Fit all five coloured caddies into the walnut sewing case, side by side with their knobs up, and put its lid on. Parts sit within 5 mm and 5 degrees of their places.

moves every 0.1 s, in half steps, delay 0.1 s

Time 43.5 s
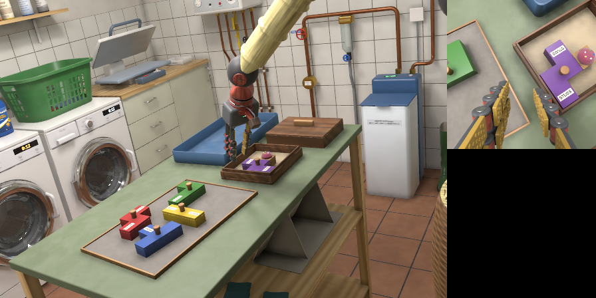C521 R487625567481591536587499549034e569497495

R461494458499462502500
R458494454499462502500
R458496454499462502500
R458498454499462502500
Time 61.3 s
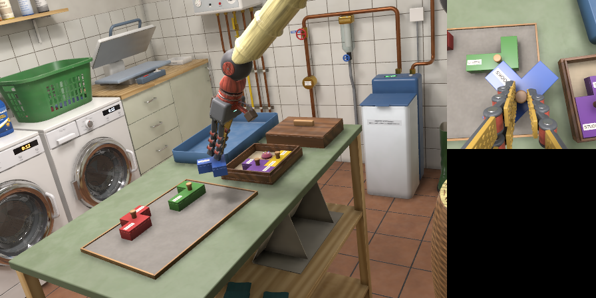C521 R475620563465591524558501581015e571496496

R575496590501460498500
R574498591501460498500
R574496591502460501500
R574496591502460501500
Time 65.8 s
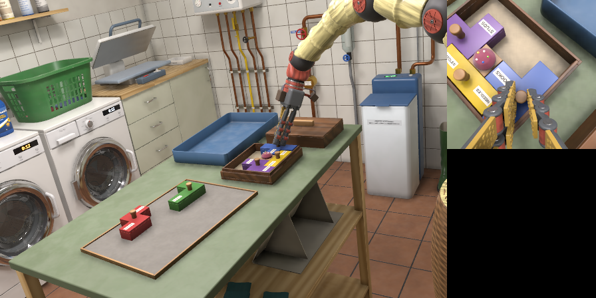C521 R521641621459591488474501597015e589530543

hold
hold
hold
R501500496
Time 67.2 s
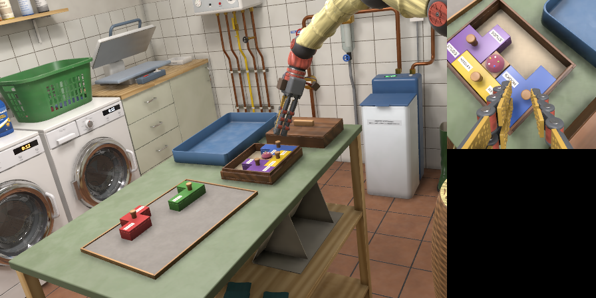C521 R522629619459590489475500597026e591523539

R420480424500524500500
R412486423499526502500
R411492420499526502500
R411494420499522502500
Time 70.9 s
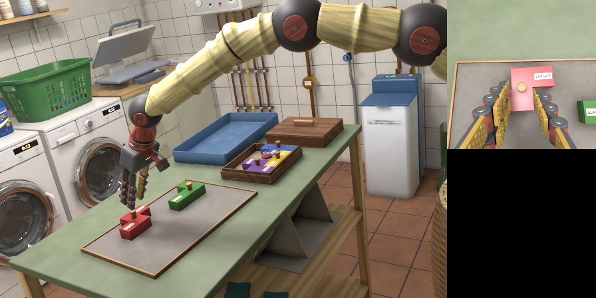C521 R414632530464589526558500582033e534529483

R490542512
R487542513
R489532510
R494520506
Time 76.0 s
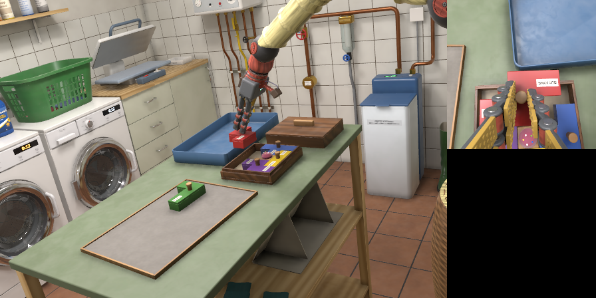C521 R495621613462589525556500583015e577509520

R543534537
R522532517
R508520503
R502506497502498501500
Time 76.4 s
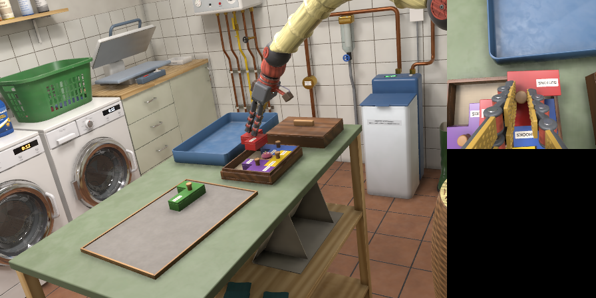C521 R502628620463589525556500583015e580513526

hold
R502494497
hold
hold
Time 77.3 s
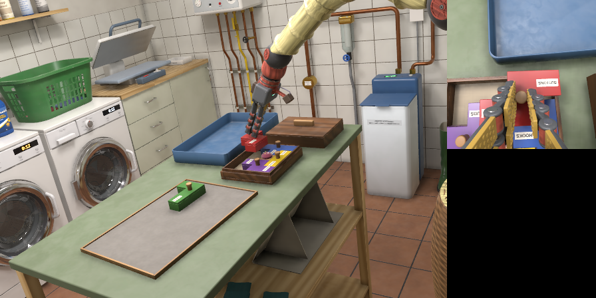C521 R502628620462589525555500584015e580514526

hold
R502498497502500494500
R502504497502500489500
R499514497
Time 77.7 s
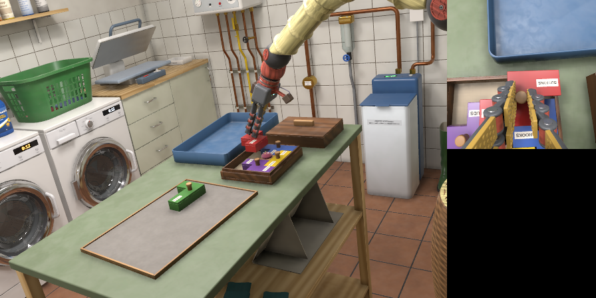C521 R502629620464590525555498584015e580514526

R499522497501500496500
R502524497
R502516497
R502512497
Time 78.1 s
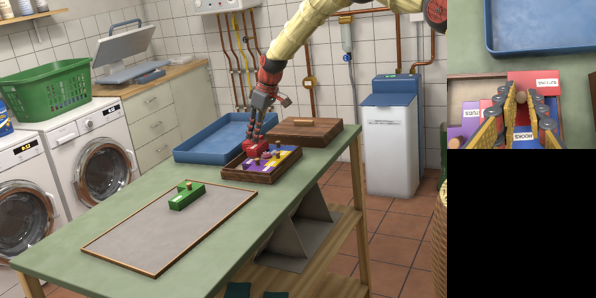C521 R502633620467591526555496584015e578516527

R502510497
R501508498
R501504498
hold
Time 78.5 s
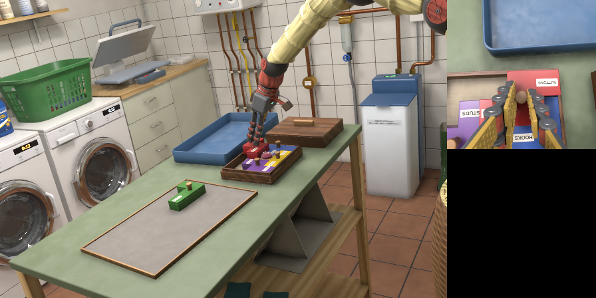C521 R502636620467591525555496584015e577518528

hold
hold
hold
R504512498
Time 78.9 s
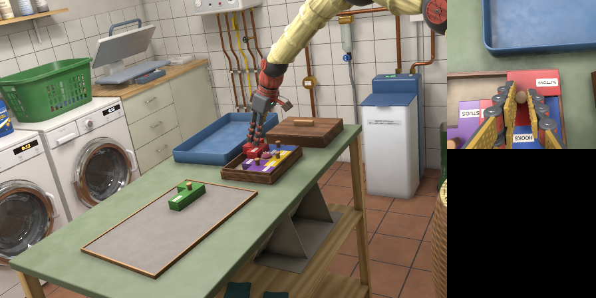C521 R502636620467591526555496584015e577518528

R504526498
R504532498
R503520499502500501512
R504506498
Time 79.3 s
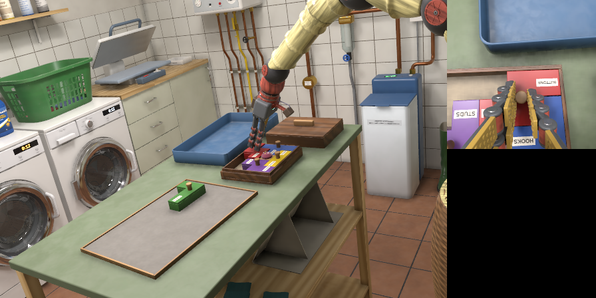C521 R502641620467591525555496584015e577520529

hold
hold
hold
hold
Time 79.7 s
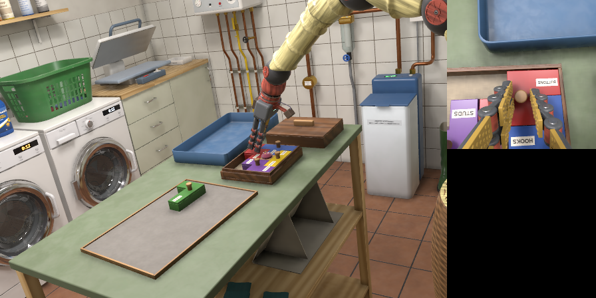C521 R503641620467591526555496584027e577520529

hold
hold
R507482493
R512462486
R508432469
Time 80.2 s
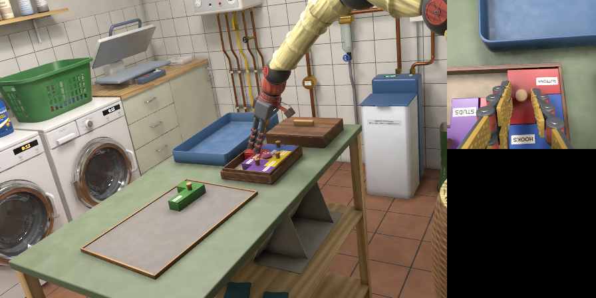C521 R503640619467591526555496584027e577520529

R497422453500498500507
R480434446500490500500
R466460449498480499500
R462482459498470499500
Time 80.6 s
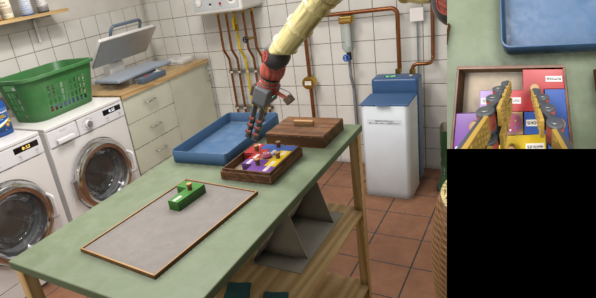C521 R502627611465590525551496586027e580510521

R464488467498462499500
R468490469497460501500
R466490468497460501500
R462492463499460502500
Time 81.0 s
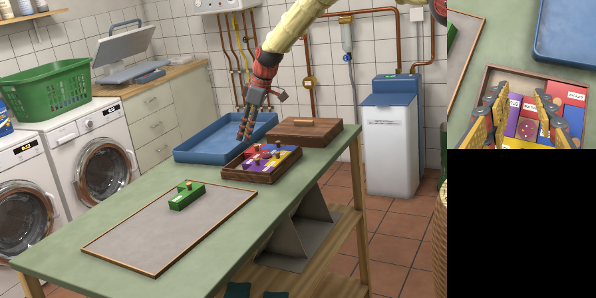C521 R494625604461591514528497596034e578510521

R457492460499460502500
R452494457499460502500
R447494456499460502500
R446498455497460501500
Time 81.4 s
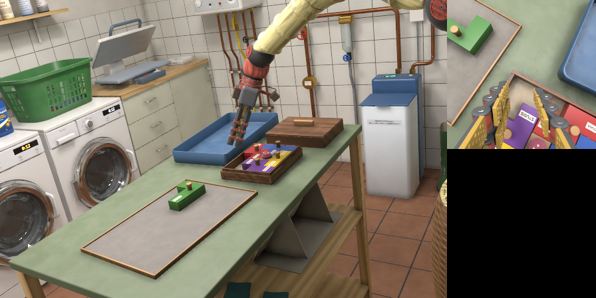C521 R485625596458591502501498600034e575513521

R446496455497462501500
R449498454499462502500
R454498458499460502500
R459498464499460502500
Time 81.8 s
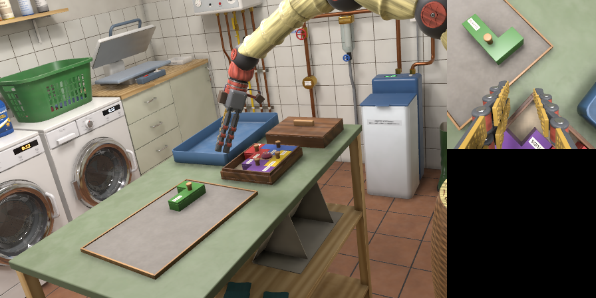C521 R474625588459591490474499597034e568519522

R463498469499460502500
R466498471499462502500
R471500471499462502500
R473500473497462501500
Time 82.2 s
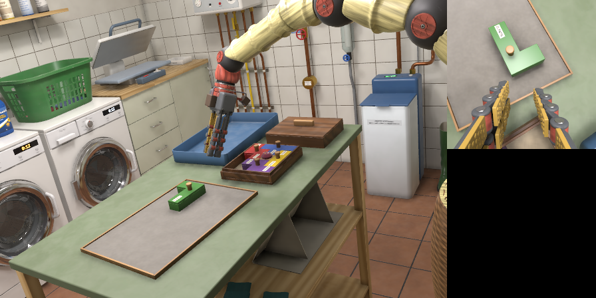C521 R466625581463590479449499586034e562526524

R471502471497464501500
R454510461499476502500
R440518449
R448522452
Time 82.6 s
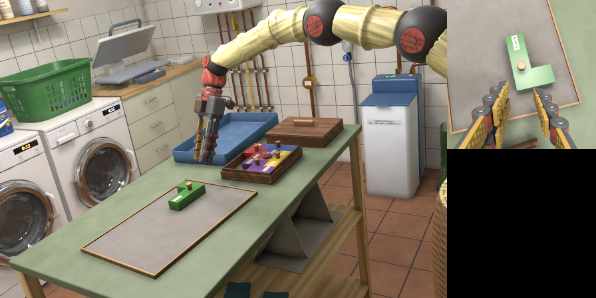C521 R457627575468590470432500573034e555536525

R468520469
R489512488
R499502497
Re489516510
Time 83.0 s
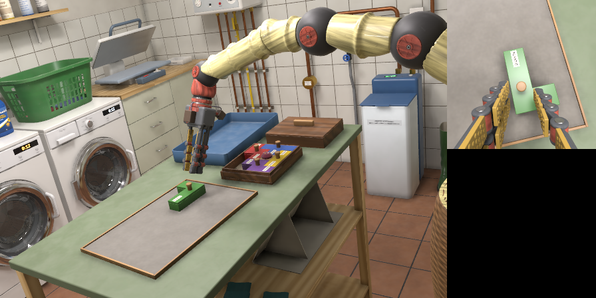C521 R451631569468590470432500573034e551541523

hold
hold
R504498498
R501506496
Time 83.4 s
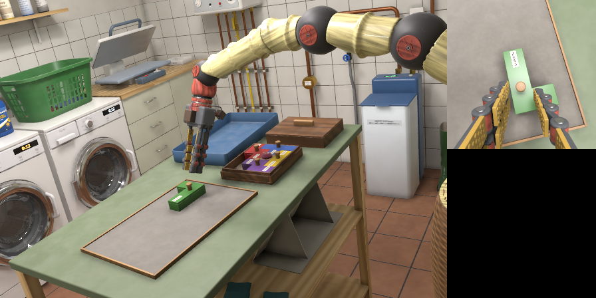C521 R451631570468590470432500573034e550540523

R495520492
R490534486
R487542484
R488536485
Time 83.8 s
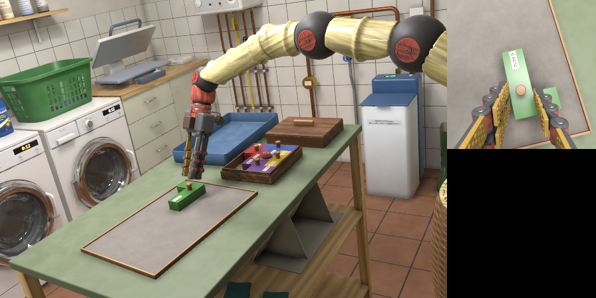C521 R449637568468590470432500573034e549543523

R493528488
R497514493
R502504497
R504498498
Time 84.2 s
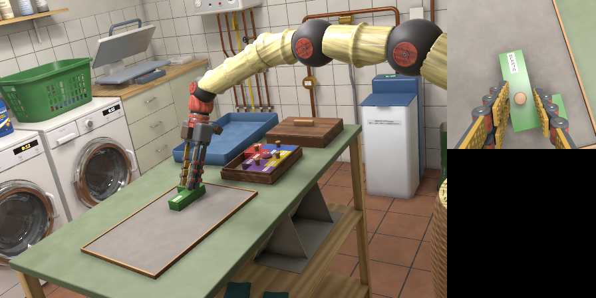C521 R447642566468590470432500573034e547547522

R504498498500500500465
hold
hold
hold
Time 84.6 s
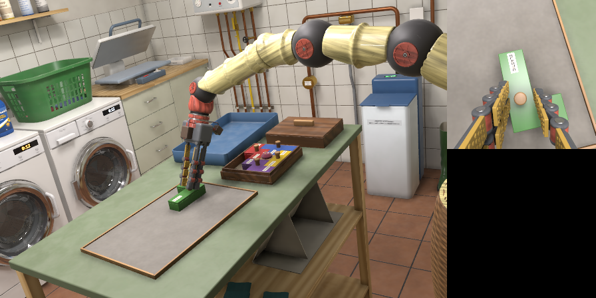C521 R447642566468590470432500573033e547547522

hold
hold
hold
hold
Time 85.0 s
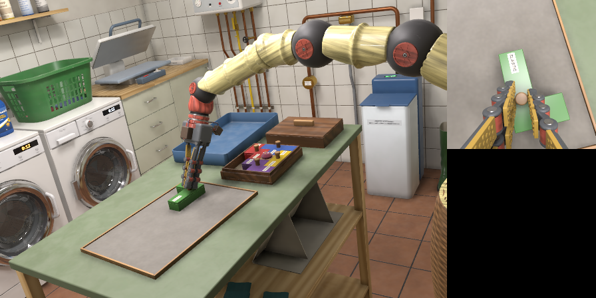C521 R447642566468590471432500573016e547547522

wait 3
R506496499
R507496500
hold
R507496500
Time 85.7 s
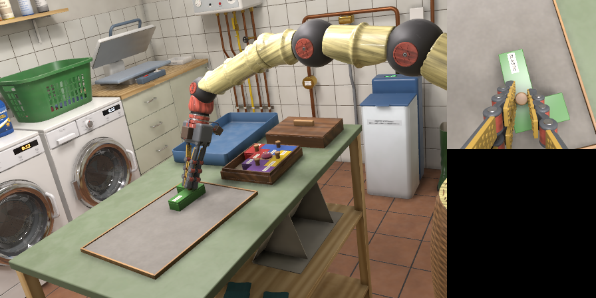C521 R447642566468590470432500573016e547547522

hold
hold
hold
R504474498
R506448499
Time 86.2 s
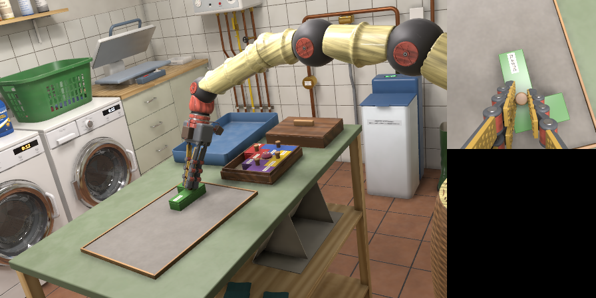C521 R447642566468590470432500573016e547547522

R510412507
R518400512
R523418520500512500500
R525450521500524500500
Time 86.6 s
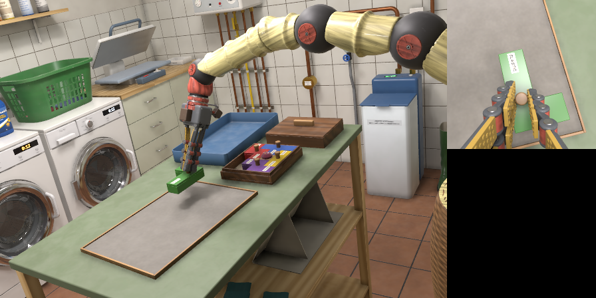C521 R449627568468590471432500574016e550539521

R520478518499534502500
R515484514499540502500
R513488509500542500500
R513486509500542500500
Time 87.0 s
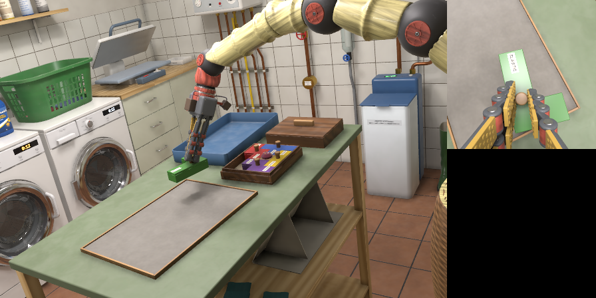C521 R452623571461590479453500588016e555529519

R514486512500542500500
R515490514500542500500
R515490514500540500500
R516492513500540500500
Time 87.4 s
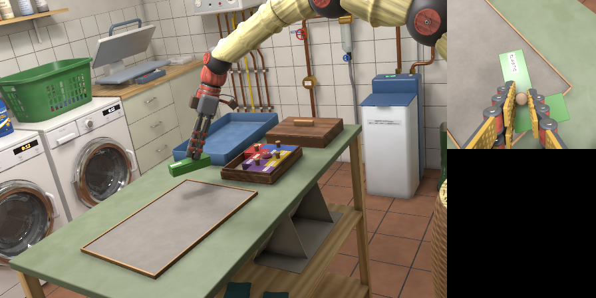C521 R454621574457590491480500598016e559520515

R516490513500542500500
R516490513500542500500
R517490514500542500500
R519492515500542500500
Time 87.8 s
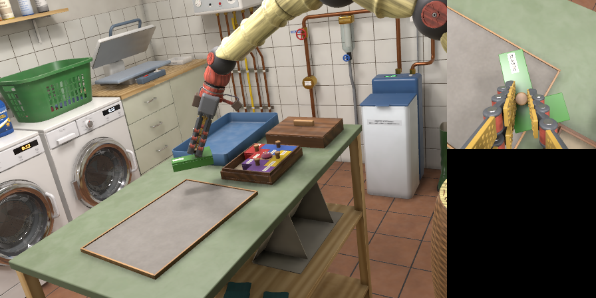C521 R457620576456590504509500600016e561514512

R518492516500542500500
R516494515500542500500
R516494515500542500500
R519494515500542500500
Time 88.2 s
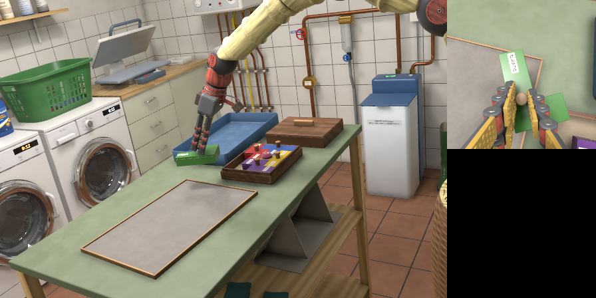C521 R460620580459590516537500593016e562511509

R519492515500542500500
R521494516500542500500
R520494518500542500500
R520496518500542500500
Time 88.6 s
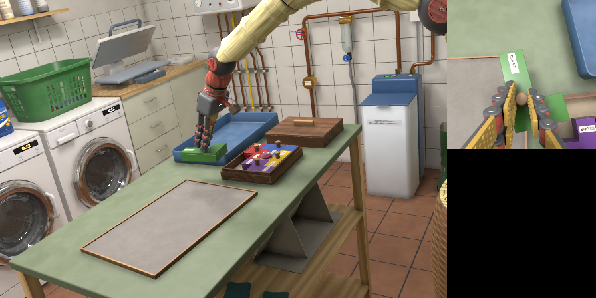C521 R463619583466590527562500578016e562509506

R518496516500542500500
R519498515500542500500
R519496515500542500500
R519496515500542500500
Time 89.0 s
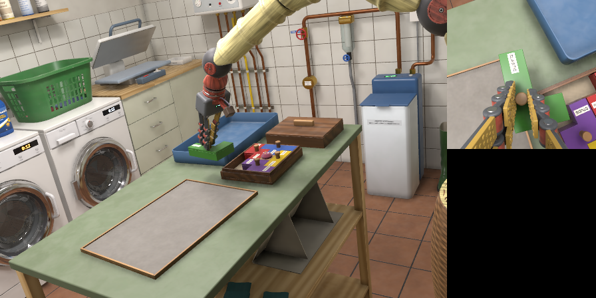C521 R466619586475590535582500557016e560509505

R519496515500542500500
R519498515501542498500
R519496515501542498500
R518498512500542500500
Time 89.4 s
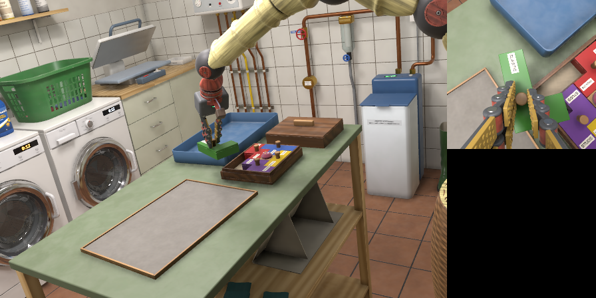C521 R469620589487590541595500531016e558512505

R518498512500542500500
R518498512500542500500
R517498511500542500500
R517498511500542500500
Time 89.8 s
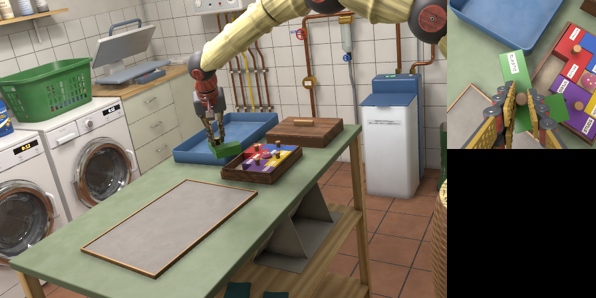C521 R472620592500590543600499503016e554516506

R517498511500542500500
R517500511500542500500
R514498512501542498500
R515498510501540498500
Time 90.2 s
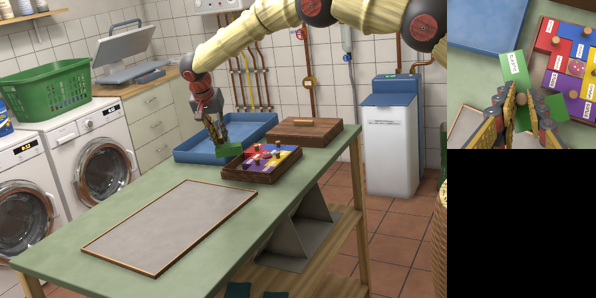C521 R475620594512590541596499473016e550523508

R515500510500540500500
R516500508502542501500
R516500508500542500500
R516502508500540500500
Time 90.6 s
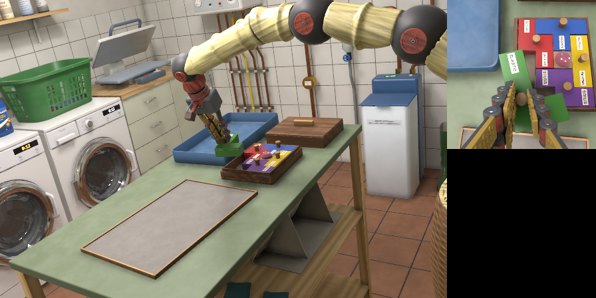C521 R477621596524590536585499447016e546532512

R524510518500532500500
R531520525501522498500
R531530522500512500500
R520532513
